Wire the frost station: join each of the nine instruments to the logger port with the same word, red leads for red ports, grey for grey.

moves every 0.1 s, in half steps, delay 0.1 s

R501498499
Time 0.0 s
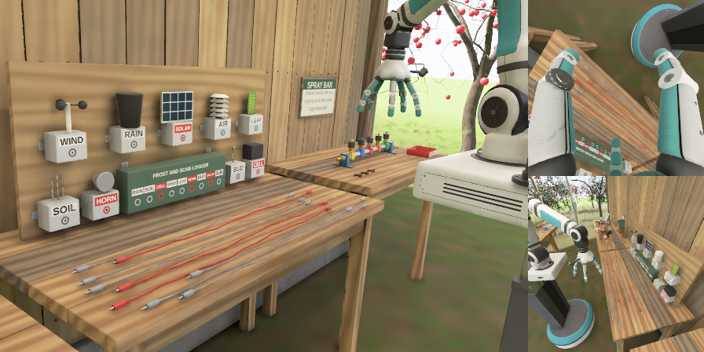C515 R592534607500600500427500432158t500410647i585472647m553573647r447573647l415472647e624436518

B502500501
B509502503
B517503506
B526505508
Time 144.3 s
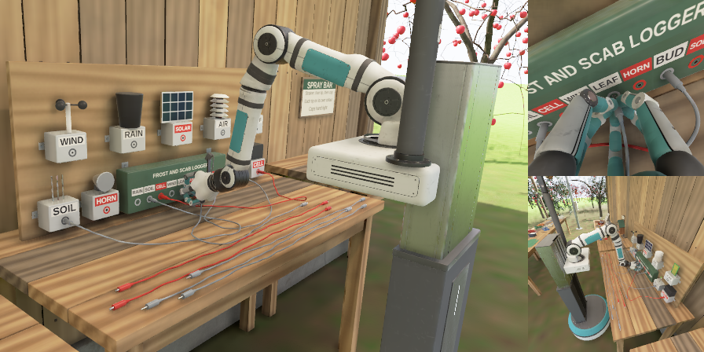C515 R435616631434541563547588492007t500492640i511498646m509510643r492509643l491498645e501493577

R489498509
R486496511
R483496514
R482496515501500502500
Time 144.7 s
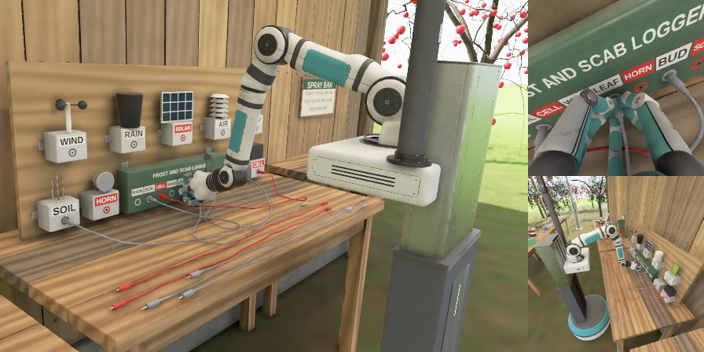C515 R434616632434542563547588492006t500492640i511498645m509510643r492509643l491498645e501493577

R480498517
R480498517
R477498519
R500502503500500500500
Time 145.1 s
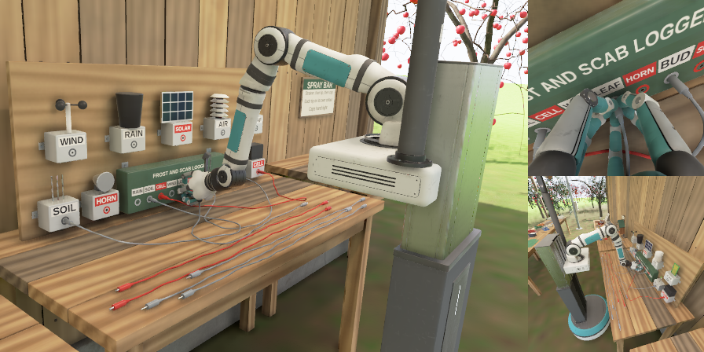C515 R433616632434541563547588492006t500492639i511498645m509510643r492509643l491498645e501494577

R498500501
hold
hold
hold
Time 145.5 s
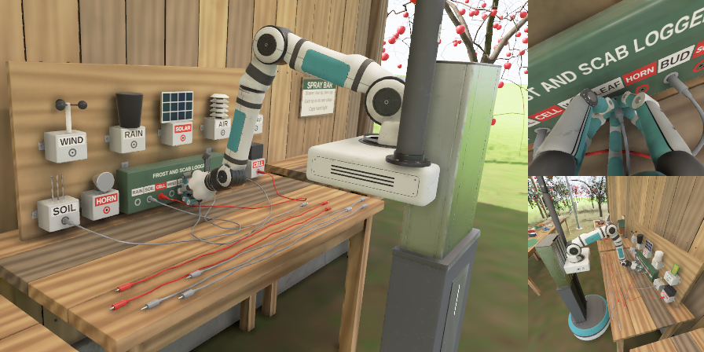C515 R433616632435542563548588492006t500492640i511498645m510510643r492509643l491498645e501493577

hold
R501498502
hold
hold
hold
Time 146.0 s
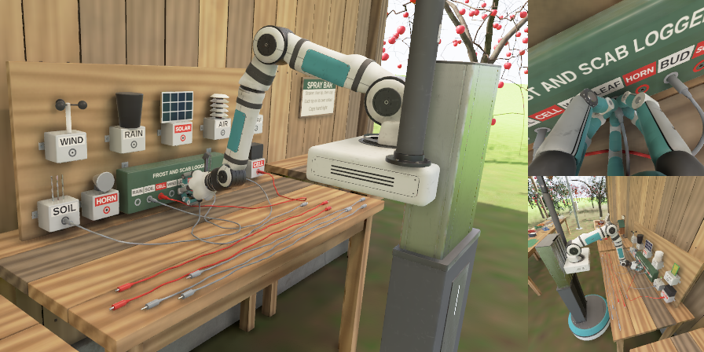C515 R433616632434542563548588492006t500492640i511498645m510510643r492509643l491498645e501493577

hold
R503498500
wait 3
Rt500515489i464510467m480475474r520475474l534510467
R500498500t500507496i475506481m486484486r513484486l523506481
R498498501500500503500t500493504i497500496m497499499r502499499l501499496
Rt500486506i510495501m504508503r495509503l488495501
Rt500484506i511495501m504509503r494510503l486495501
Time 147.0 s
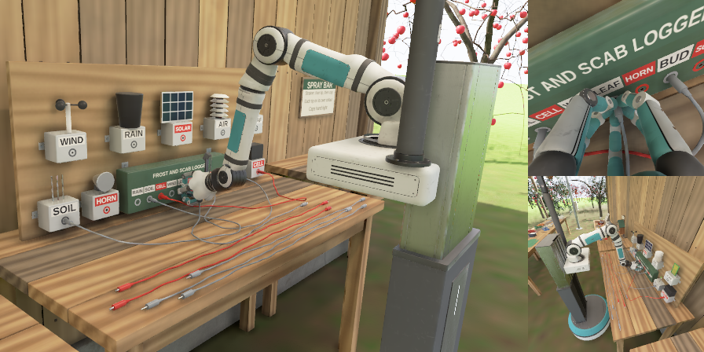C515 R433616632434541563547588492010t500489642i513497645m510511644r491510643l490496644e501494577

Rt500488505i511495502m504509503r494511504l486496503
Rt500487505m502504501r497506502l494498501
Rt500487505l499500500
Rt500487505m500499500l501500500
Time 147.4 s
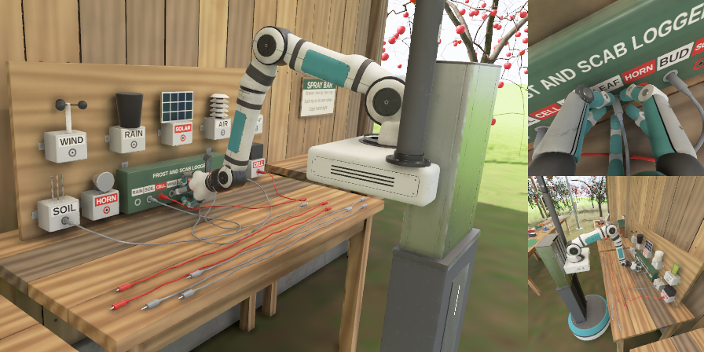C515 R433617632434541563547588491028t500482644i523492646m514520646r485520647l477492646e501494577

R497494503t500487506i503499501m501500500l499500500
Rt500499501i492503496m495493496r506492495l508503496
R497494503t500507497i482506491m489485491r512484490l517506491
R504492499t500512494i476508486m486481487r515480486l522507487
R523492484t500493504i505498504m504506504r496505504l494498504
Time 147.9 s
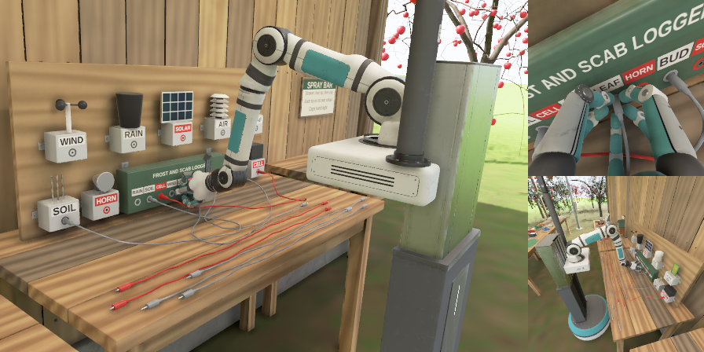C515 R433616632434541563547588492017t500484643i517494643m510513643r490514643l484495643e501494577

R541482468500500497500t500490505i511497506m506509505r493510506l487496507
R560470456495500488500i513497507m507510505r493511506l486495508
R563458453493504482500i506499502m503504502r497505502l494498503
R564442452495516478500i501500500r500501500l499500500
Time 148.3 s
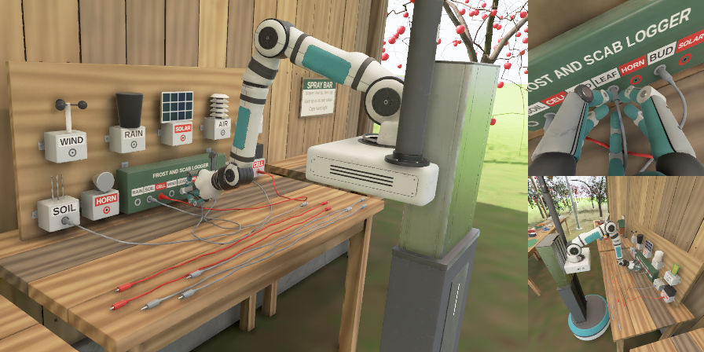C515 R441613626435544562550586491029t500478646i521493647m514519647r487518647l479493646e503487575

R567434455498528476500m499498499r501499499
R574440470494536477500
R582452486491542479500
R587466501485548482500
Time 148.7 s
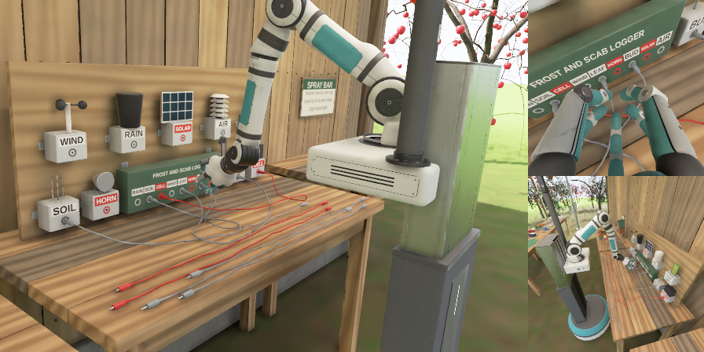C515 R456601617456556570560576477031t500477646i523493647m514519647r486519647l478493646e509468563

R589478510480550485500
R587486514477550491500
R585492518473552496500
R580494522470554501500
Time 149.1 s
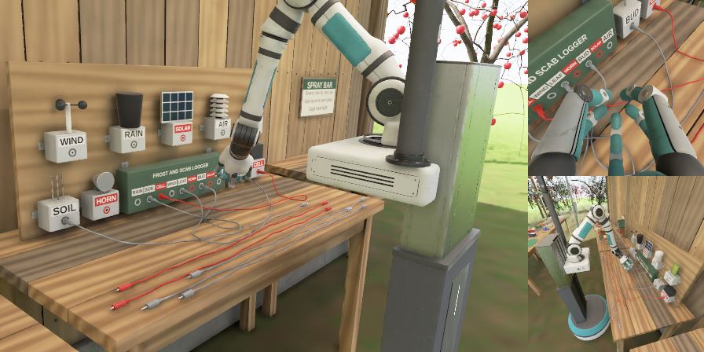C515 R475596618487569571554565447030t500477646i523493647m514519647r486519647l478493646e517458559

R576496523471552506500
R574500524472552510500
R574502524472554513500
R573504525472554516500
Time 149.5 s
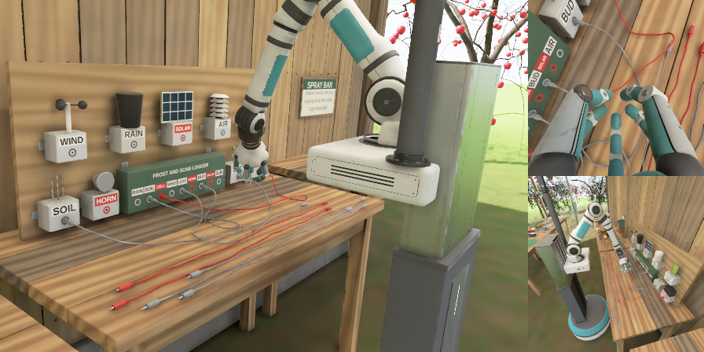C515 R492596622509583555525552418030t500477646i523493647m514519647r486519647l478493646e526453564

R571506527474552519500
R571510527477552522500
R571516529478554523500
R572524534481556524500
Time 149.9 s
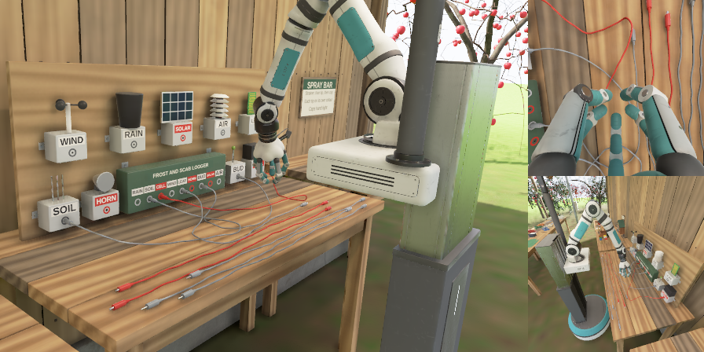C515 R508598627514593533483535408030t500477646i523493647m514519647r486519647l478493646e536451572

R572532537484552521500
R563540536487542513500
R552542532491530505500
R534536526496516501500
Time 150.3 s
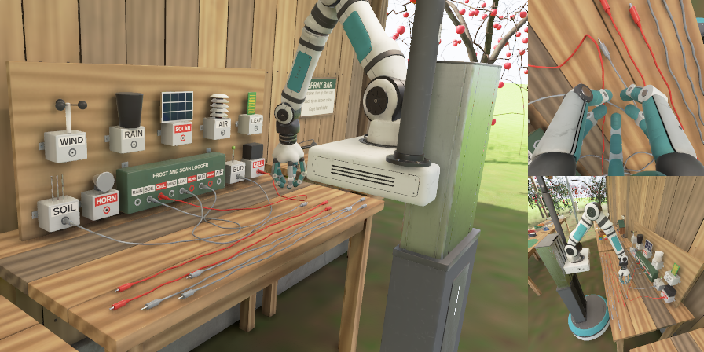C515 R523605635509598516446519418030t500477646i523493647m514519647r486519647l478493646e543455583

R521524516497506500500
R509512508
R504504502
hold
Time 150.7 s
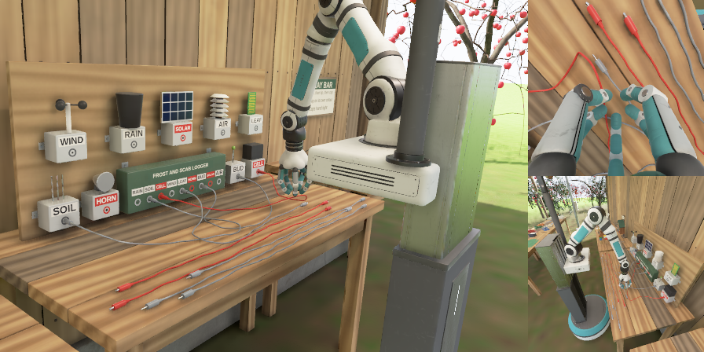C515 R528612639509599513440516422030t500477646i523493647m514519647r486519647l478493646e544459590

hold
hold
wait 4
R500500500
hold
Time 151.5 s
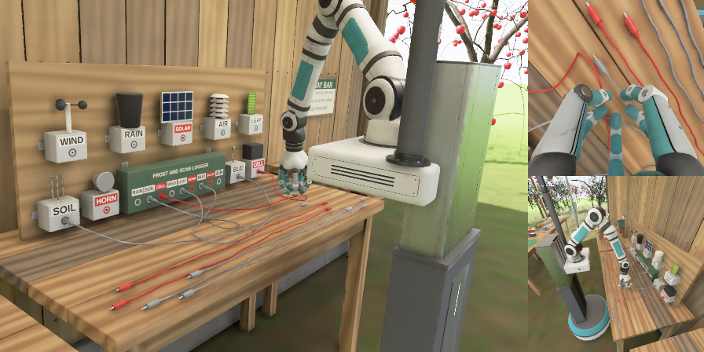C515 R528612639510599513440516422030t500477646i523493647m514519647r486519647l478493646e544459590

hold
R516516516
R530532533502502499500
R538540539
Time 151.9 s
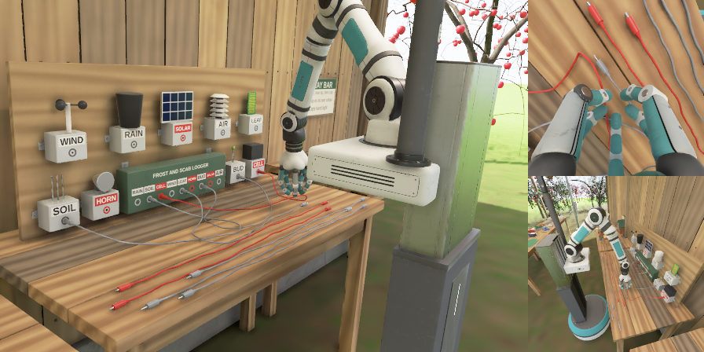C515 R529613640510599513440516422030t500477646i523493647m514519647r486519647l478493646e544461591

R533538537
R526532528
R517526517
R508520506
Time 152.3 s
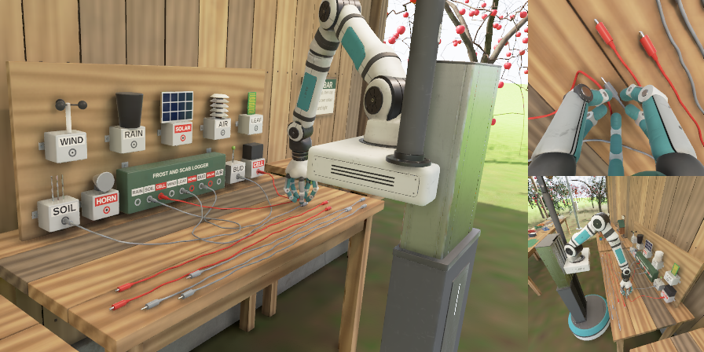C515 R535622648510599513439517422030t500477646i523493647m514519647r486519647l478493646e546468599

R503516500
R502510499
R502508499
R504508502t500499501
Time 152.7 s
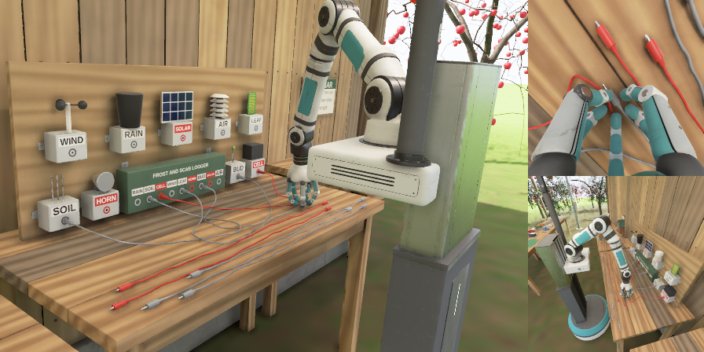C515 R537625649510599514439517422030t500478646i523493647m514519647r486519647l478493646e546471601

R505508503
R507508505500500500500t500497502
R507510505502500499500t500497502i498500500m499499500r501498500l501500500
R508510506505500496500t500500502i495501500m497496500r503496500l504501500
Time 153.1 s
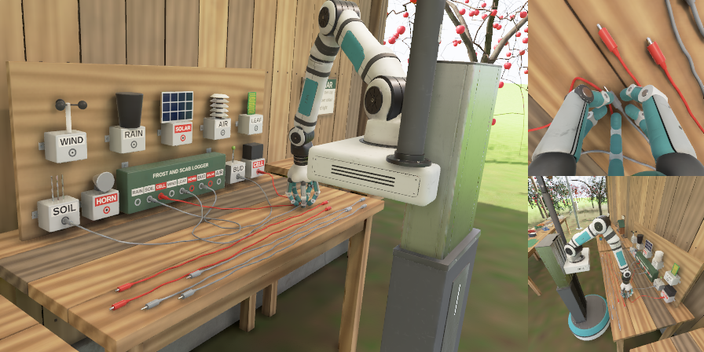C515 R537625650511598514439518423027t500481644i523493647m514519647r486519647l478493646e546471602

R508512506506500495500t500497502r503496500
R509508505509500492500t500497501i495502500m497496500r502496500l504501500
R509508505511500491500i495502499m499499500r502496500l505501500
R509508505512500490500i495502500m501502501r499501501l505501500
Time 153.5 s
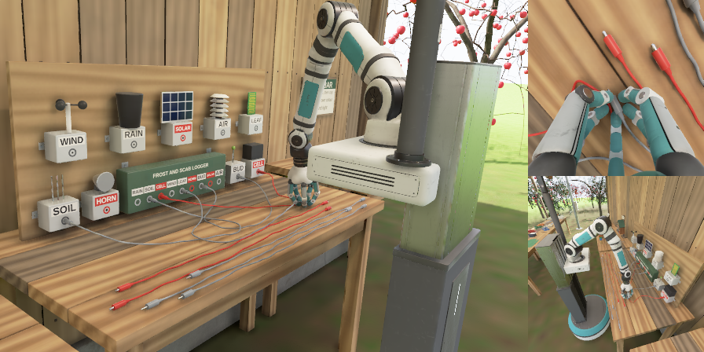C515 R539626652515597520440525424022t500479646i518494647m510514646r489514646l482494647e545472602

R508506506512500490500i495502500l505502500
R507502505509500492500i495501500l506502499
R505500503506500495500i499500499l506502499
R504496502l506502499
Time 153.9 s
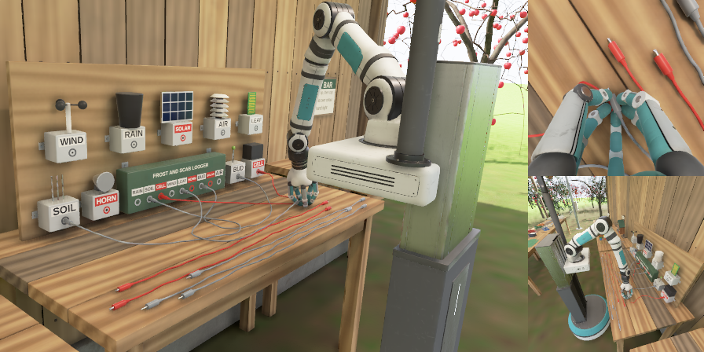C515 R539626653521594527442534426021t500477647i513496647m510513645r491513645l485496647e543473602

R503492500t500501500i497501499m501501501r499501501l502500499
R503488500t500512494i481506489m491487491r509487491l517505488
R502486499t500523486i467511475m482475478r518475478l530509474
R502482499t500528481i460513462m478469468r522469468l538511463
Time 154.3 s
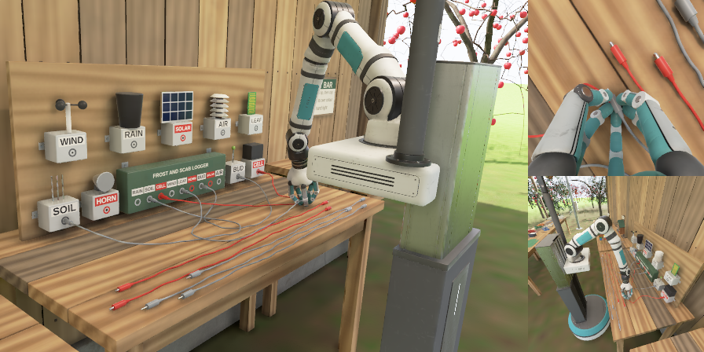C515 R540625654522593528443536426019t500480645i512496647m510513645r491513645l489497647e543472601

R500478497t500520486i461512463m480474472r519474472
R500468497r519475474l537511466
R499464496
R499474496
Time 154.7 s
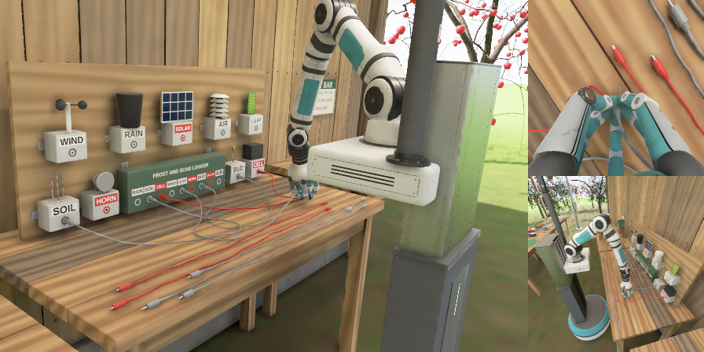C515 R540620654522593528443536426006t500488642i511498646m507509642r494508642l490497645e544469598

Rm481475473
hold
hold
hold
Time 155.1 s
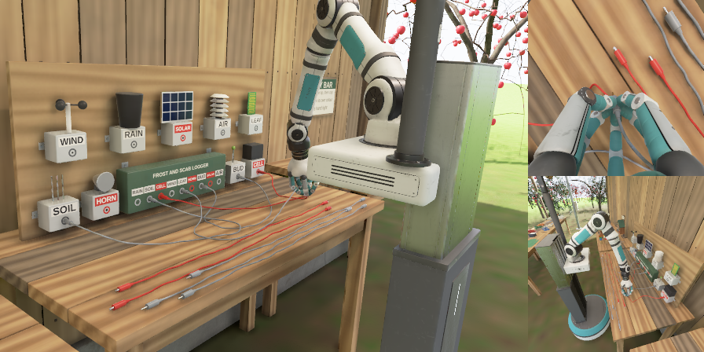C515 R539617653522593528443536426006t500488642i511498646m507509642r494508642l490497645e544466597

R495462512505494506500
R488430526509484514500
R487428529508476516500
R490446526507470518500
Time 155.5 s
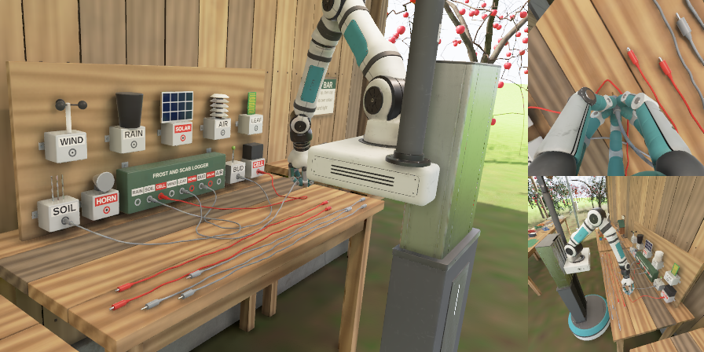C515 R537608657514593533447536423006t500488642i511498646m507509642r494508642l490497645e547461593

R490454526507468518500
R489452527508466516500
R487444537517458517500
R485440544524452519500
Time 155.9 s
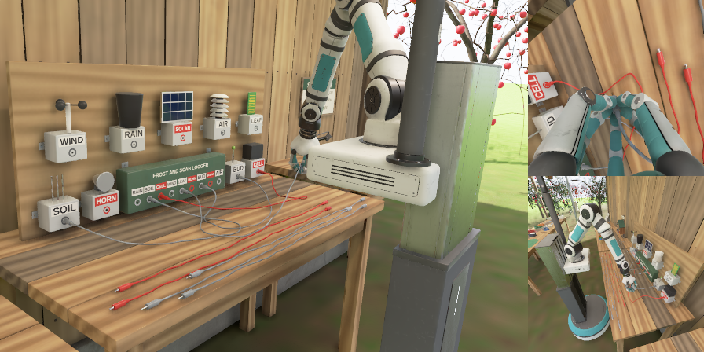C515 R534597664493591541463535414006t500488642i511498646m507509642r494508642l490497645e555454588

R485446541524456516500
R488454539525464511500
R486456540528466508500
R482454544533462509500
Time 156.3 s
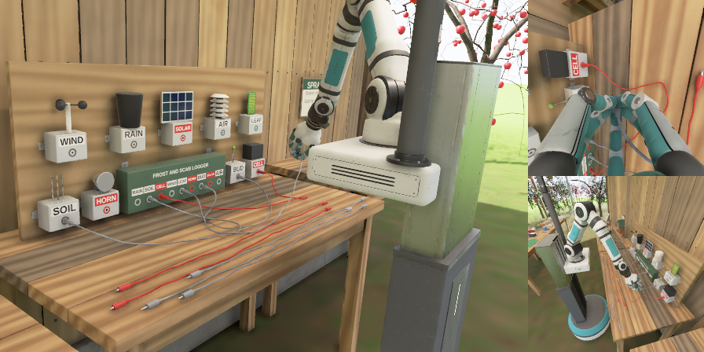C515 R530586673470581551486549414006t500488642i511498646m507509642r494508642l490497645e561451586

R478456549539458507500
R474462550542458504500
R468466550542460504500
R464472548544462503500
